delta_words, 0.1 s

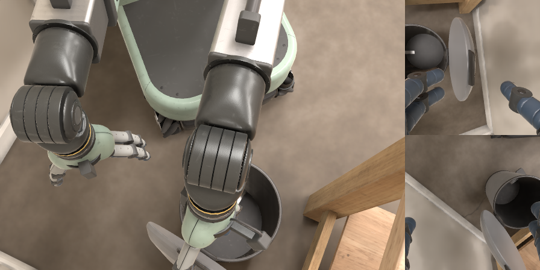R -170 675 154, 0 100 0, 94 0 35, 126, tips 0 -75 146, 12 74 147, -12 74 147. L 2 648 24, -5 95 -32, -56 -29 -78, 64, tips 0 41 145, 12 -40 147, -12 -40 147. Camera 1359, 0 96 29, 100 0 0

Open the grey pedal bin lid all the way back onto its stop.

R right 0 L right 6 up 19 away 10 tipaway 0 open 2t500500500i500499500m500500500
